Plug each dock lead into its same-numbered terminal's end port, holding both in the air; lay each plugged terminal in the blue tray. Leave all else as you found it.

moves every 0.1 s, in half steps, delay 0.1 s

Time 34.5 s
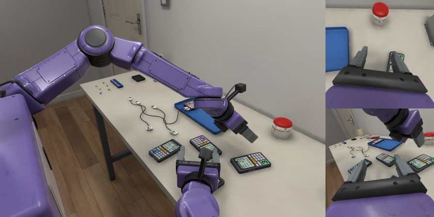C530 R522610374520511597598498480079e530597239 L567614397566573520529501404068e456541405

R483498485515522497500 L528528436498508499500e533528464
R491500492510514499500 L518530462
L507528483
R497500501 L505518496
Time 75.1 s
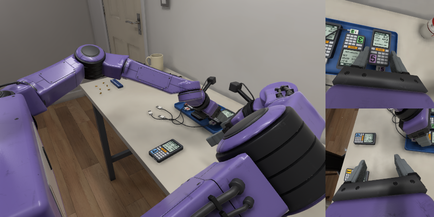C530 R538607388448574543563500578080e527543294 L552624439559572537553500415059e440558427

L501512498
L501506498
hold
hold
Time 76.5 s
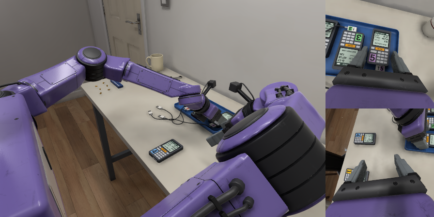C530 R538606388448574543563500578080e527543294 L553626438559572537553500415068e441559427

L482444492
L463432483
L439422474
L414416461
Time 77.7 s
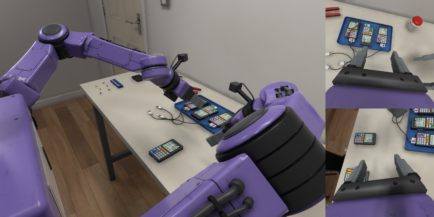C530 R538606388448574543563500578080e527543294 L525597425559571537553500415068e415542433

hold
hold
hold
hold
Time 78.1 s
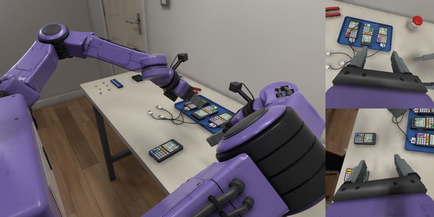C530 R538606388448574543563500578080e527543294 L525597425559572537553500415068e415542433

hold
hold
hold
hold
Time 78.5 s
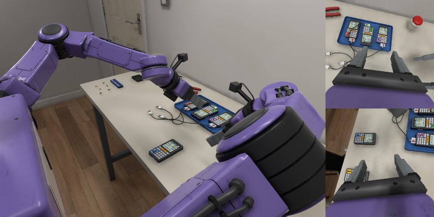C530 R538606388448574543563500578080e527543294 L525597425559572537553500415068e415542433

done
